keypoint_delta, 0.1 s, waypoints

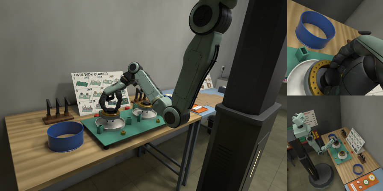R -148 367 858, -1 100 0, -98 -1 -21, 40, tips 19 28 148, 31 87 150, 8 86 150, -13 51 67. Base. Camera 503, 3 30 95, 99 -10 0

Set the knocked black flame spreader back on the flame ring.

R500498500505500501494501499t500495500i500503500m500503500r500500500 B499500500
